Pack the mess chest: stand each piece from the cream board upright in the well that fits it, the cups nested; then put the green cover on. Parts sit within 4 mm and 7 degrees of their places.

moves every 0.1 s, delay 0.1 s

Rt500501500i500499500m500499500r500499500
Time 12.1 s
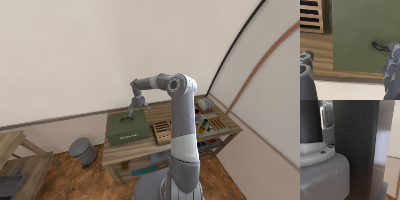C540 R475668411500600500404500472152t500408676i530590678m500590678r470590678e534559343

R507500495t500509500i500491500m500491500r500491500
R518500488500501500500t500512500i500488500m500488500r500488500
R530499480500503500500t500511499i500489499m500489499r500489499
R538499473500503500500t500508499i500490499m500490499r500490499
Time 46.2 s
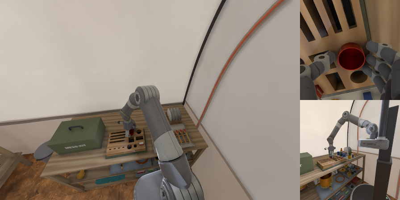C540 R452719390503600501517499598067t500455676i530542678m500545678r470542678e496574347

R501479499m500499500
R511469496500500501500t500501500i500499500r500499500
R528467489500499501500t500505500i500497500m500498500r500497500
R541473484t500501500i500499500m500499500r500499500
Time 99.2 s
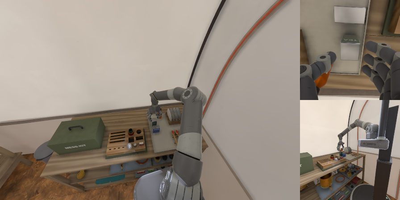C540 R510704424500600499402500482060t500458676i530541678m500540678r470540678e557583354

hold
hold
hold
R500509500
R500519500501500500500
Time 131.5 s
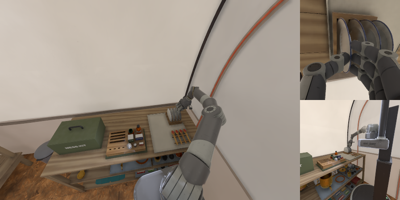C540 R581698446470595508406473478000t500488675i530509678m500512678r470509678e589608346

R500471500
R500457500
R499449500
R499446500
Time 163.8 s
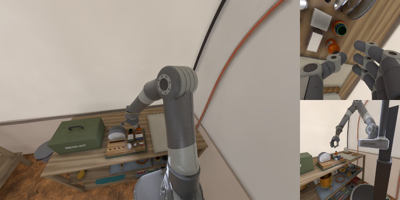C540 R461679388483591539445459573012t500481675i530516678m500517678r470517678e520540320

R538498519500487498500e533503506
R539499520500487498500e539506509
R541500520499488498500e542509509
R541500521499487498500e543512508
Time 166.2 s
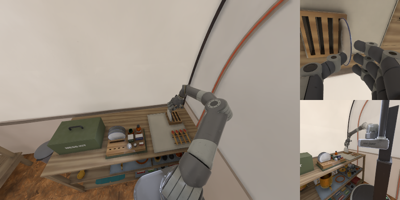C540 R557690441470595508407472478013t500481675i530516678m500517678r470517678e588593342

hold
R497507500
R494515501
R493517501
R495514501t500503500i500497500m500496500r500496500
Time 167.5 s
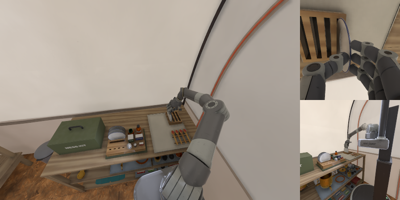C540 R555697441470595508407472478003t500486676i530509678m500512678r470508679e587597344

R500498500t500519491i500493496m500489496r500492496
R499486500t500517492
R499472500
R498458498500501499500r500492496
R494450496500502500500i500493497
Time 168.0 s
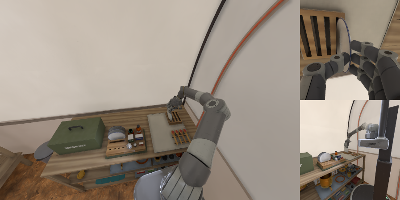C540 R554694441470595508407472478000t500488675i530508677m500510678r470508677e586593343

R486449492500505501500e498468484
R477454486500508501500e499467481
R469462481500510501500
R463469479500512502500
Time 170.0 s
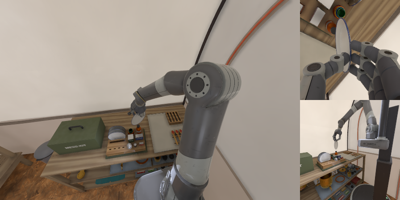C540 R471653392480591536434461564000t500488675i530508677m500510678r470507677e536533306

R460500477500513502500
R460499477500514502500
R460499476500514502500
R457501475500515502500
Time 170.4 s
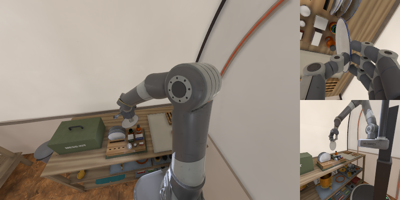C540 R456654384485591539447459574000t500488675i530508677m500510678r470507677e524531303

R454503474501515503500
R453507474501515503500
R455513474500515502500e467514516
R463524478500513502500e466518520
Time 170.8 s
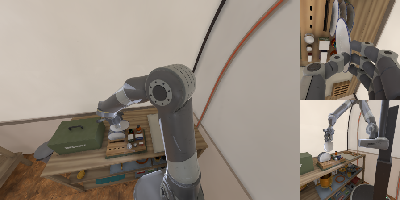C540 R437655372491590543466457584000t500488675i530508677m500510678r470507677e511534305

R473536485500509501500
R486545492500504501500
R496549497
R501540499
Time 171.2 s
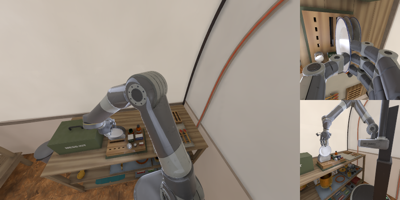C540 R423670364497590543482457588000t500488675i530508677m500510678r470507677e497543314

R501528500
R501514500
R501505500
hold
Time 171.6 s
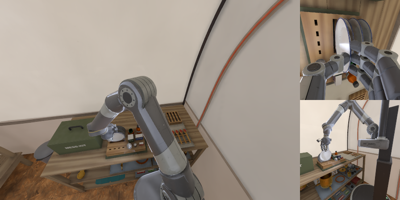C540 R422683364497590543482457588000t500488675i530508677m500510678r470507677e490548318

hold
R501500500
R501500500500501500500
hold
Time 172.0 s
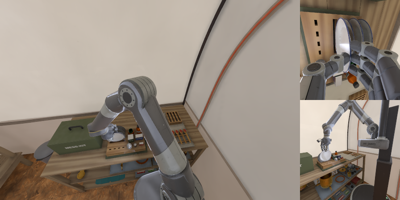C540 R423684364496590543482457588000t500488675i530508677m500510678r470507677e490549318

hold
R501501499
R503502499501500500500
R503506499
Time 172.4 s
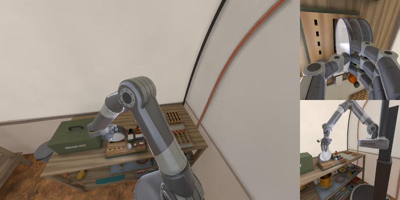C540 R423684364497590544483457588000t500488675i530508677m500510678r470507677e490549318

R501510499
R500515500
R500517501
R500516502
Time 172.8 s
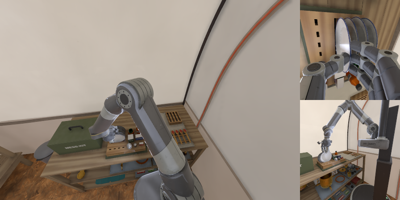C540 R423690364497590544483456588000t500488675i530508677m500510678r470507677e488551319

R499514502
R500511502
R500507501e499505506
R500503500
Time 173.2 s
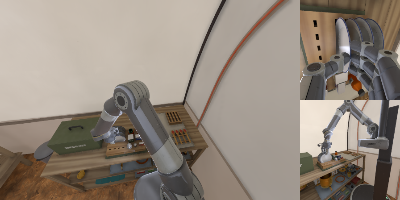C540 R423695364497590544483456588000t500488675i530508677m500510678r470507677e484554321

hold
hold
Rm500488495r500494498
Rt500513494i500495498m500490496r500495498
Rt500505498i500498499m500496499r500498499
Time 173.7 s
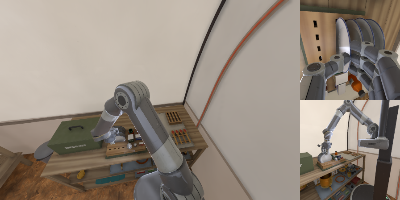C540 R423696364497590544483456588000t500488675i530508677m500510678r470507677e484555323

Rt500499500i500501500m500501500r500500499
Rt500498500i500502500m500502500r500502500
Rt500497500i500503500m500503500r500503500
hold
Rt500498500
Rt500499500i500502500m500501499r500503500
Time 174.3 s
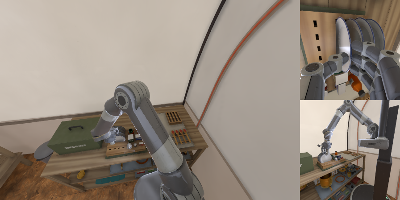C540 R423696364497590544483456588005t500485675i530511677m500514678r470511678e484555323

Rt500499500i500503500r500504500
Rt500499501i500503501m500501500
R501499499
R501488497t500499501
R504476496499499500500t500499500
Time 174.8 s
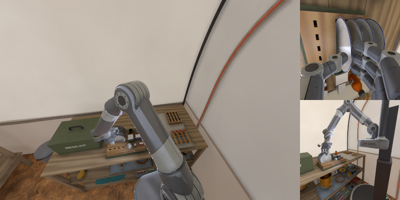C540 R423696364497590544483456588008t500483676i530515678m500515678r470515678e484555322

R521475498497493500500
R541481503494488501500
R551489507492485501500
R551493508491485500500e546483498
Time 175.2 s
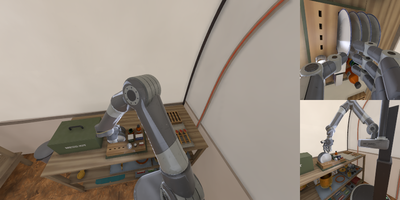C540 R432686364492591540475459588009t500483676i530515678m500515678r470515678e497546319

R541496506493487500500e537489499
R530498505495490501500e530494502
R517500503497495500500
R506500502
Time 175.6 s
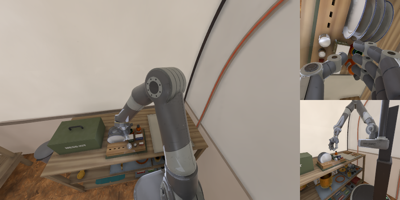C540 R450684366485595529458468585009t500483676i530515678m500515678r470515678e513540319

R500500499499500500500
hold
hold
hold
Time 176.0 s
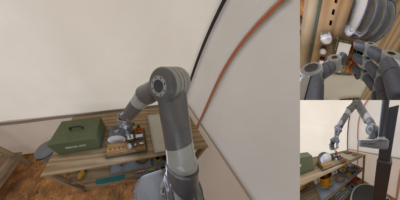C540 R451684366484595527457469585009t500483676i530515678m500515678r470515678e515540319

hold
Rt500498501i500503501m500502501r500504502
Rt500483506i500525506m500517505r500523506
Rt500462508i500557505m500542507r500559505
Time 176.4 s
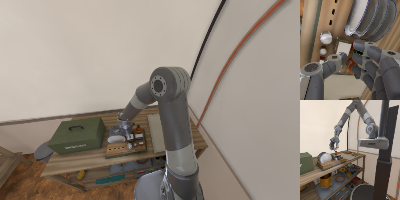C540 R451684366484595527457469585010t500482676i530515678m500515678r470515678e515540319

Rt500440503i500582492m500557502r500582492
Rt500440495i500582475m500554495r500583475
Ri500554475m500538493
Ri500526483r500526483
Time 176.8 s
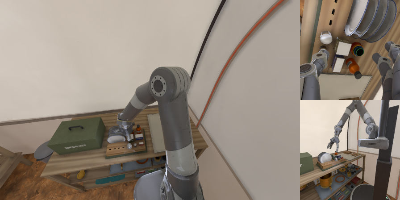C540 R451684366484595527457469585117t500430683i530596676m500570683r470597676e515540319

Rt500489496i500510492r500509492
Ri500504496r500504496
R504498501499498500500t500504499i500503497m500494499r500503497
R515492504498495500500t500511500m500488500e516496497
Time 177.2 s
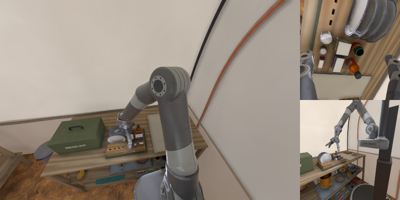C540 R451684366484595527457469585152t500408676i530623659m500590679r470620661e515540319

R526488508496493500500t500511499m500490499e526494495
R532490509495491500500t500510499m500490499e534498500
R534494510494489500500t500508499m500490499e537502505
R536496512494488501500t500507500m500489500e537504506
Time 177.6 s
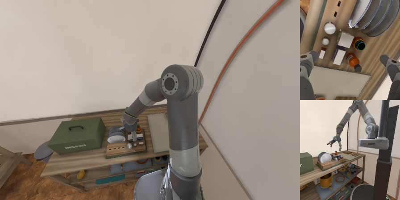C540 R461680369482596521448473581134t500420676i530625657m500577678r470621660e525538318

R538497512493488501500t500507500m500488500e537505506
R540498511493488501500t500507500m500487500e537508507
R544498513493486500500t500507500m500488500e542512509
R549498514492484500500t500508500m500488500
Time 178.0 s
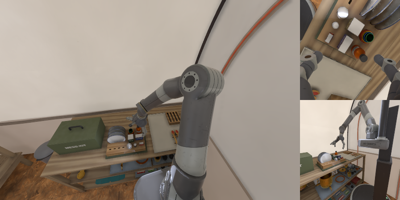C540 R477679374479597508435480573110t500429676i530625657m500562678r470621660e541540321

R551499516491484501500t500508500m500488500
R552500516491484501500t500509500m500488500
R551501515492484500500t500509500m500488500
R551501515492483499500t500510500m500488500
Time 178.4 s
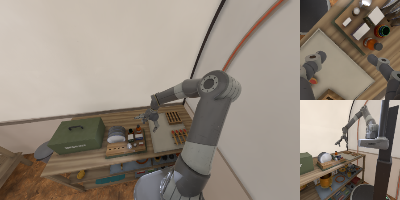C540 R499678380478597491419487557087t500437676i530625657m500547678r470621660e560549325

R551503515491483499500t500510500m500488500
R551506515491484500500t500510500m500488500
R551509514492484500500t500511500m500488500
R551513512492484499500t500511500m500488500e511527519
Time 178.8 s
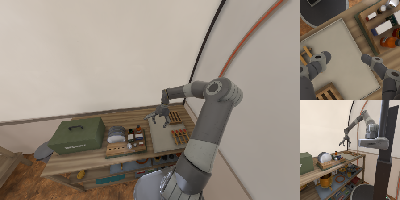C540 R519679386481595475408492539066t500446676i530625657m500535678r470621660e570559331

R548518510492484499500t500512500m500495500e509530520
R547523508492484499500t500512500m500495500
R544530505493485499500t500513500m500496500
R538536503494487499500t500513499
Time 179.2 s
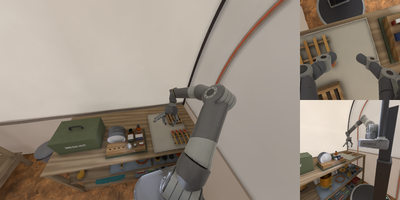C540 R543686391488590459401494515040t500460676i530625657m500524678r470621660e575571339

R532542499495489499500t500513499m500498500
R525546495496491499500t500504499i500499501m500494498r500503497
R517548492498493498500t500502500i500501500m500499500e505532513
R511549490499495498500t500502500m500498500
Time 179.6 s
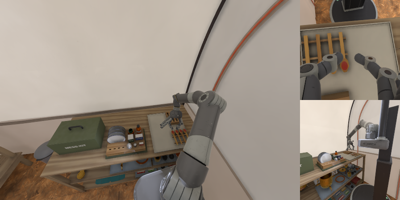C540 R558703390495586450400494499023t500473676i530624657m500519678r470621660e576585347

R506541491t500508498i500496503m500491497r500501499
R503529493500499500500t500504500i500499501m500502500r500504496
R500515496i500502498m500504501r500503497
hold
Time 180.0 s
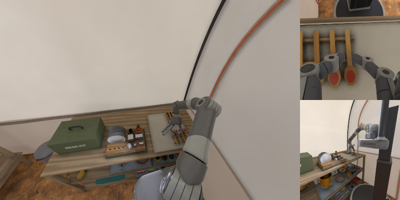C540 R562721386498585448400495495013t500478675i530620661m500514676r470619662e578596350

R500500500i500503497r500503497
Ri500503497r500503497
R500500500r500506494
R500506498
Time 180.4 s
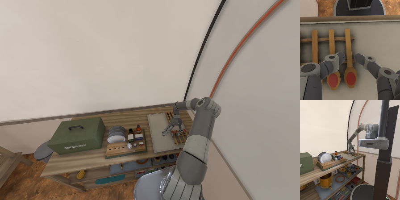C540 R562723386498586448400495494019t500477676i530622659m500520678r470617663e579597350

R500514496500499499500
R500518495
R499517495t500502500i500503497m500498500
R500511496t500504500m500495500
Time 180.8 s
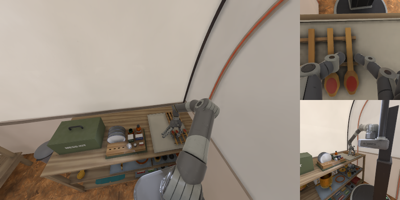C540 R562729384500585448400496494019t500477676i530622659m500520678r470619662e579600351

R500505499t500504500
Rt500504500i500503497m500496500
Rt500501500m500498499
Rt500505498i500501499m500491496r500504497
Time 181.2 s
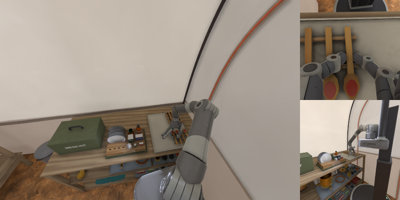C540 R562731384500586448400496494012t500481676i530621660m500516678r470619662e579602351

Rt500509496i500497502m500485493r500499500
Rt500510496i500493505m500484493r500495504
Rt500510496i500493505m500484494r500492506
R500499499i500496503r500492506
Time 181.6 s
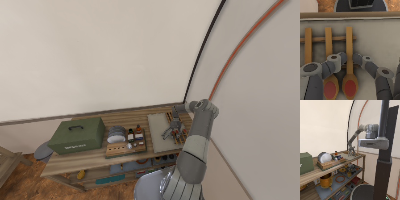C540 R562731384500586448400496494009t500482675i530612667m500514677r470617664e579602351

R495491496503500501500i500499501r500492505
R488480492507500501500r500492505
R479473486512499501500t500510496i500501499r500492505e513458476
R471472480516498501500r500492505e512452470
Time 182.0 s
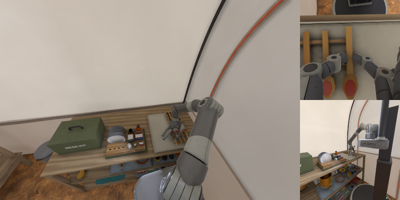C540 R558725381499589455400495493009t500482675i530608670m500514677r470607670e580595348

R464472478517498501500e505450470
R459472479518499502500i500497502
R455474483517499502500i500495503
R453475486516499502500
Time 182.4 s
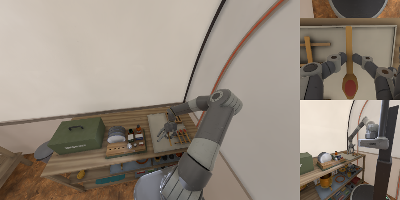C540 R542714373498598480401496489009t500482675i530607671m500514677r470600675e582574336

R450476491515498502500
R450477495514498502500e470470489
R450478498513499502500i500498501e467473492
R449479500512499502500e461474493
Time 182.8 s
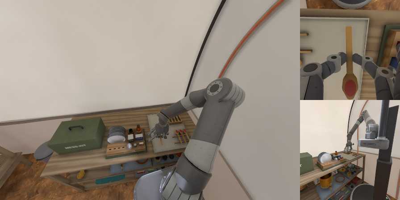C540 R520703370497600503401497486009t500482675i530603673m500514677r470600675e570557329

R448479501512499501500e457476494
R448480502512499501500
R449480503512499502500i500498501
R449481503512499502500
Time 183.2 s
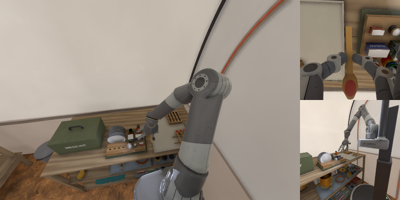C540 R497694371495598521401498484009t500482675i530602674m500514677r470600675e552546326

R448483502512499501500e464491496
R448484501512499501500e468496500
R448486500514499502500e467500503
R447489496515499502500
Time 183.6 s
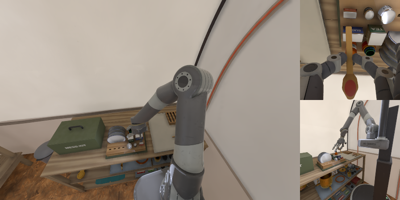C540 R474686372493592539402500482009t500482675i530600674m500514677r470600675e535542324

R448495491516499501500
R451501488517498501500
R458509483517498502500e454526522
R468516478516499502500e451532522
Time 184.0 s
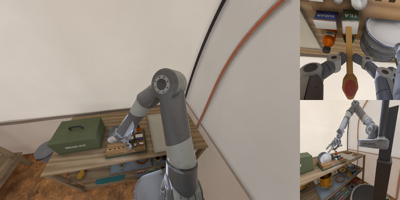C540 R452685368490580559402502480009t500482675i530600674m500514677r470600675e517546329

R476521476515499501500e442534514
R480525475514498501500
R483528475514498501500
R486530478514499501500
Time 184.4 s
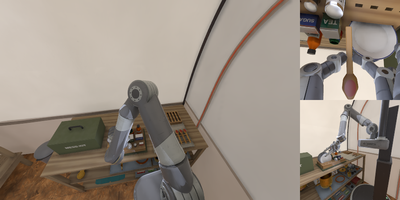C540 R441694357486565575402504479009t500482675i530600674m500514677r470600675e493560335

R491528485512499500500
R496523491509499500500e456531484
R500514497505500500500e472517485
R501506499e486505488
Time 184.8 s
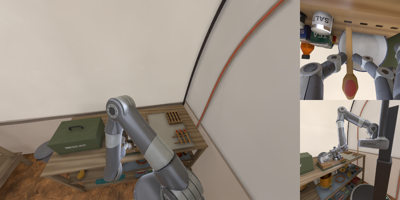C540 R437705351484552584403506478009t500482675i530600674m500514677r470600675e469577329

Re496500495
hold
R501500500500500500500
hold
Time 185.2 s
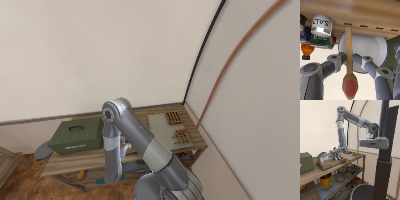C540 R437705351485552584403506478009t500482675i530600674m500514677r470600675e465578327

R500500500501500499500
R500501501502500498500
R499503500502499497500e490503490
R499505500
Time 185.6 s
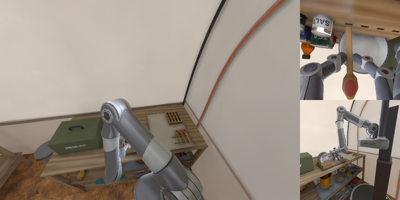C540 R437706352485550585403509478009t500482675i530600674m500514677r470600675e464579326

R500505500e492502491
R502506500500500501500e493502492
R502505500500500503500e494502494
R503505500500500504500e496503497
